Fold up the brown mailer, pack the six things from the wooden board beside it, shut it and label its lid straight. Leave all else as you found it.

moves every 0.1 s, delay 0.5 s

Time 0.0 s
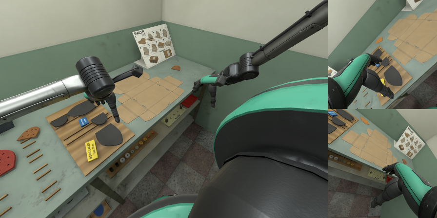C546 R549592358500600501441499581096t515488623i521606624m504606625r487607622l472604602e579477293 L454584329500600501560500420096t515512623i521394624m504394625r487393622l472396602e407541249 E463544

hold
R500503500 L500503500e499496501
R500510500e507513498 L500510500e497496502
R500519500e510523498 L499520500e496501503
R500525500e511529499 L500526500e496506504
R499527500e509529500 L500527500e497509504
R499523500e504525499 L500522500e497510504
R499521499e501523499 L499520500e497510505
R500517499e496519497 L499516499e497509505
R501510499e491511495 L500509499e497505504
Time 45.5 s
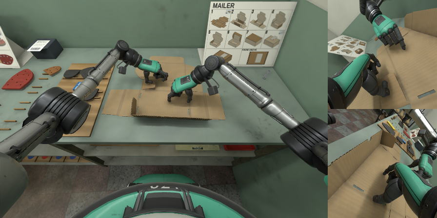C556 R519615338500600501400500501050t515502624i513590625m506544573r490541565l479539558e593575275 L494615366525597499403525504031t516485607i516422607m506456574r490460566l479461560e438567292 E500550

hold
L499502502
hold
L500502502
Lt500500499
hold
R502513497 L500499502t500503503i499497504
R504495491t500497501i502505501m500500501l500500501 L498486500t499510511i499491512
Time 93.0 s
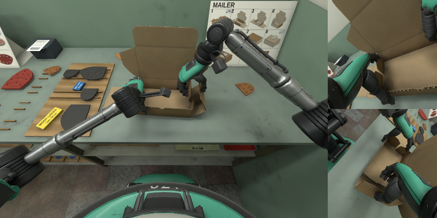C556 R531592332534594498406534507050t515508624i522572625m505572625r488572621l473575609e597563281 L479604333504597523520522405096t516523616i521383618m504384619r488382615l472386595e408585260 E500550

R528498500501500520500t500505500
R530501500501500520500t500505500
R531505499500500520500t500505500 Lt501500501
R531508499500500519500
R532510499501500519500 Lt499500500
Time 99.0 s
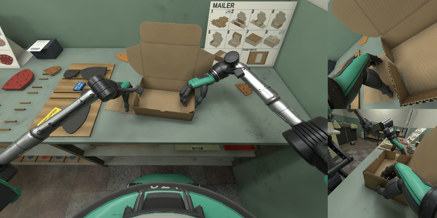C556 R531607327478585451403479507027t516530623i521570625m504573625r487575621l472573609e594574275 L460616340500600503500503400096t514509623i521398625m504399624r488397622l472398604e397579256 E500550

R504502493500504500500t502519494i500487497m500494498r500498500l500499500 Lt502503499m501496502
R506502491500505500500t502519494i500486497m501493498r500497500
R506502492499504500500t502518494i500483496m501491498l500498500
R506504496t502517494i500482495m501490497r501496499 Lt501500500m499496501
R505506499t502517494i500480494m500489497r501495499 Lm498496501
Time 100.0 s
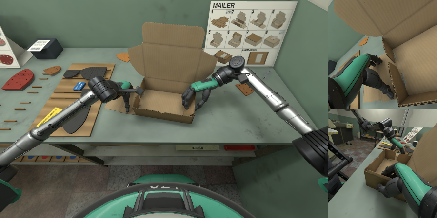C556 R533608323475585453403479513018t516538622i521570626m504572625r488572621l472571609e599575269 L460616340500600504499504400096t516512622i521398625m507398626r488397622l472398604e398579255 E500550

Rt501520491i500480494m500491497r500497500
Lm495498501
Rt502521490i500479494m501490497l500498500
Rt502521489i500478493r500496499
Lm496499502
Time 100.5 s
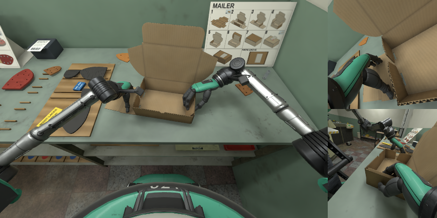C556 R533609324474585453403478513014t517541621i520570625m504571625r488570621l472569609e599575270 L460616340500600504499504400096t515513622i521398625m506396625r488397622l472398604e398579256 E500550

R504509500499501498500t501522488i499477492m500489496
R505509500t501523487i499476492
hold
Lm496500501
hold
hold
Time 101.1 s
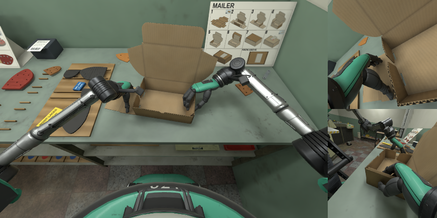C556 R533609324474585453403478512013t518543620i521570626m505571625r488570621l473569609e599575269 L460616340500600504498504400096t515513622i521398625m504396625r488397622l472398604e398579256 E500550

R505509500
R506509500
Lm496501502
Lt499500500
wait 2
R503510501t500516492i499479494m500490497 Lm496501501
R500512501t500510496i499483496m500492498r500497500
R497513501t499507498i499485497m500494499r500498500l500498500
R496515501t498504499i499487497m500495499 Lm497502501
R496518501t498503500i499489498
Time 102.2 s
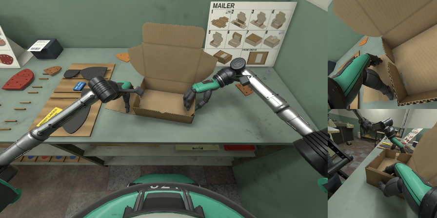C556 R534609324475585454403478512012t518544619i522571625m504571625r488570621l473569609e599575269 L461616340500600504498504400096t515514622i521398625m504397625r488397622l472398604e398579256 E500550

R497520500t497503500i499490498m500497499
R498519500t497503499i499492498 Lm498503502
R499519500r500499500 Lt501500500
Rt497504499 Lm498504502
Ri500494499
Rt496504499 Lm498505501
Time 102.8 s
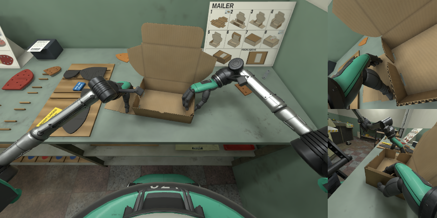C556 R532610325474586455403477512015t519538622i521568625m504569625r488569621l473567609e598576270 L460616340500600504498504400096t514513622i521398625m503396625r488397622l472398604e397579256 E500550

hold
R500515499t497508497i499493498r500499500 Lm498506501
R501509498t499520492i499486496m500495499r500497500l501499500
R502503498t501531484i499480493m500492497r500496499l501498500 Lm497506502
R503502499i499480493r500496499
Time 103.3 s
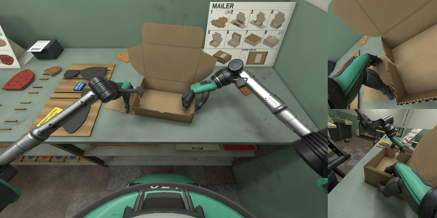C556 R532611325475587458403478512017t520536623i522567625m505568624r488568621l472567609e598576269 L460616341500600504498504400096t515513622i521398625m504396625r488397622l472398604e397579256 E500550

R503501499t502531483i499479492m500492497r500496499l500498500
R503501499i499478492m500492497
Rm500492498l501498500
Rt503530483i500477491m500491497r500497500l501498500
Rt503531483
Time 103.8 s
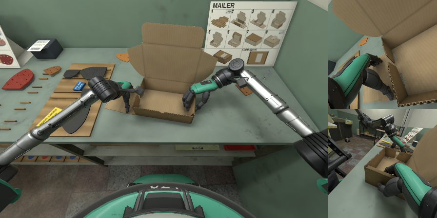C556 R533611324476587457403479512011t518539622i521565625m504565624r488565621l472565609e599576268 L460616340500600504498504400096t515514621i521398625m504398625r488397622l472398604e397579255 E500550

Lt499499500
Ri498476491m501491497r500496499l501498500
R502503500t503529484i498478492m501492497 Lm497504502
R501504500t501522490i498483494m501494498r500498499 Lm497504503
R500506500t501517493i498486495m500496499r501499500
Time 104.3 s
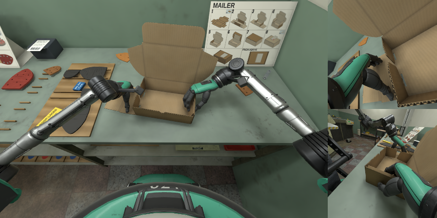C556 R533611324477587456403480511008t518541622i522564625m504564624r487563621l472562609e599575269 L460616340500600504498504400096t515515621i521398625m504398625r488397622l472398604e398579255 E500550

R499508500t500514494i498488496m500497499l501500500
R498510501t500513495i499489497m500498499r501500500 Lt500498502
R498513501t500511496i499490497 Lt501497502
R499515500t498510497i500491498r500499500 Lt501496502
R499516500t498510497i500492498m500499500r499500500 Lt501495502m498501501
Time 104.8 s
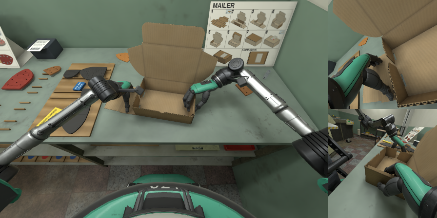C556 R533611324477587456403480511009t518539623i521564625m504563624r487562621l472560609e598576269 L460616340500600504498504400096t514514621i521398625m504398626r488397622l472398604e397579256 E500550

R500517500t498509497i500493498 Lt501491503i500503501m500502500
Rr500499500 Lt501488504i500505502
Rt497508497 Lt501490503i500503501m500503500
Lt501492502
Rt497508498 Lm499503501
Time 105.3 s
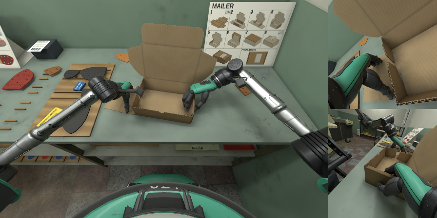C556 R532611325476587457403479511010t519538623i521563626m504563624r488562621l472560609e598576270 L460616341500600504498504400096t514512623i521398625m504396626r488397622l472398604e397579256 E500550

R499515500t497512496i499492497r500499500 Lt500491502m499504501
R500509500t499524490i499485495m500495498r500497499 Lt500487503i500503501m499505501
R501504499t501535481i499479491m500492496r500496499l501499500 Lt500490503i500501501
R503502500r500496499 Lt501492502m499504501
R504502500t502534481i499479491m500493497r500496499l501498500 Lt501494502i500499500
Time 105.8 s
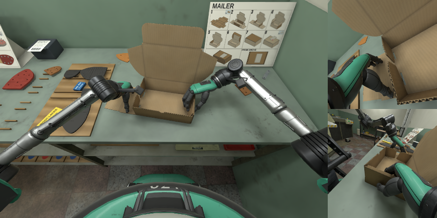C556 R532611325476587458403479511011t519537623i521563625m504563624r488561621l472560609e598576270 L460616340500600503499503400096t515511623i521400626m505394624r488397622l472398604e398579257 E500550

R504502500l501499500 Lt501492503i500499500
Ri498478491 Lt500485504i499502501m499505502
Rt503532481r501496499 Lt500477504i499507501m499507502
Rt504533481i500477491m501492497l501498499 Lt500481504i499505501m499506502
Lt500487503i500502501m499505502
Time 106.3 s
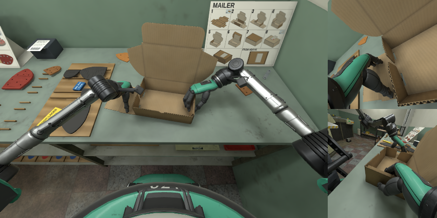C556 R533611324477587456403480511005t518541622i521561625m504560623r488558621l472559609e599576269 L460616340500600503499503400096t515511623i521402627m505396624r488397622l472398604e398579256 E500550

Lt501492502i500499500m499504501
Lt501495501m498503501
Rt503531483i497479491m500493498r500497499 Lt500496501i500497499m498502501
R502504500t502524488i497483493m500496498r500498499l500501500 Lt500496501
R500506501t501520492i499486495m500497499r500499500 Lt500497501
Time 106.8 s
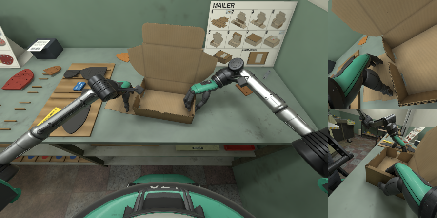C556 R533611324478587456403480510004t518541623i522561626m504559624r488557621l472557608e599575269 L460616340500600502499502400092t515506625i521403627m506396624r488397622l472398604e398579256 E500550

R498508501t501516493i501488496m500498499 Li500496499
R498510501t501515494i501489496r500499500l501501501 Lt501498501
R498513501t501513495i500490497m500499500
R498515501t500512495i500491497m500500501 Lt501497501
R499516500t498512496i499492498m500499500
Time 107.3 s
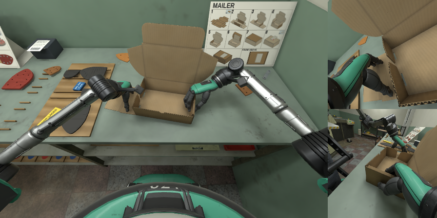C556 R533611324477587456403480510005t518540623i520561625m504560624r488558621l472557608e598576269 L460616340500600502499502400093t514508624i521404627m505396624r488397622l472398604e398579256 E500550

R499516500t497511497i499493498l501499500
R499516500 Lt501497501
Rt497511497 Lt501496501i500501500
Rm500500499
hold
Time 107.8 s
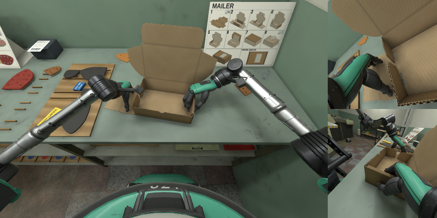C556 R532611325476587457403479511006t520538623i521560625m504559625r488557621l472558609e598576270 L460616341500600502499502400094t514507625i521400626m505395624r488397622l472398604e398579257 E500550

Rt497510496i500494498 Lt501498501i500499500
R501516499493502497500 Lt501499500m499502501
R502515499492502493500m500500501 Li500499500
R503515499491502491500e499496506 Lt501500500
R504514499491502491500 Lt501498501m499502501
R504514499492501494500 Li500501500
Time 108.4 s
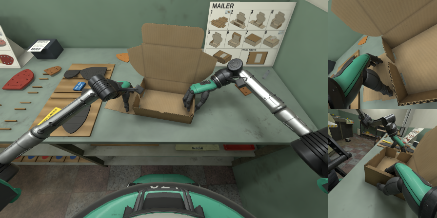C556 R532612325476588458403479511007t520538624i521560625m504559624r488557621l472557609e598576270 L460616341500600502499502400094t514507625i521400626m505395624r488397622l472398604e398579257 E500550

R503514500493501498500 Lt500497501m498503501
R501514500494501505500
R500515500494501509500 Lt500498501i500499500m498502501
R499515500494501508500 Lt500499500
hold
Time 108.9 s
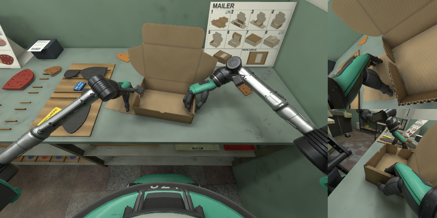C556 R533612324486589457401491513005t519541623i521561625m504560625r488558622l472557609e599573271 L460616340500600502499502400094t515507625i521400626m506395624r488397622l472398604e398579257 E500550

Lt501500500
Lt501499501
R501514500 Lt501497501i500501500
R501509500 L499508500
R502505500492501501500 L500506499498498500500
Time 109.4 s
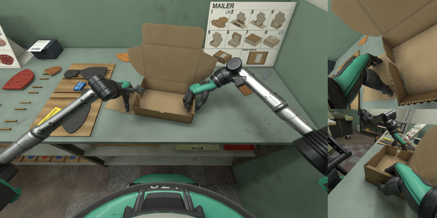C556 R532612325479588458402483511006t520539623i521559625m504560625r488557621l472557609e599575270 L460616341500600502499502400094t514507624i521399626m505395624r488397622l472398604e398579257 E500550

R510505505493497501500 L507506493498494500500t501498500
R520506510494492501500 L514506485498490500500t501499500i500499500
R526506513494489501500t498508498 L521506479498487500500t501501500e515513502
R526507512494490500500 L521506480498487500500
R518511508495494500500i499493498 L514505487498492501500t501499500i500501500
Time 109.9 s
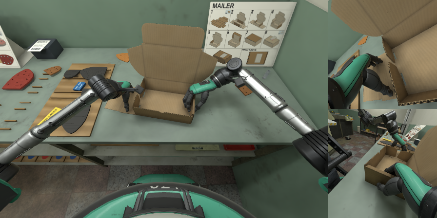C556 R533611324480588457402483511006t519539623i521559625m504560625r488557621l472557609e599575270 L460616340500600502499502400094t514507625i521400626m505395624r488397622l472398604e398579256 E500550

R509515504 L506505495498496501500t502495501i500503501m499505501
R504516501t498509497 Lt501490502i500505501m499507501
Lt502492502m500506501
L501506501499500500500t502496501i500502500m500504501
Lt502500500i500499500
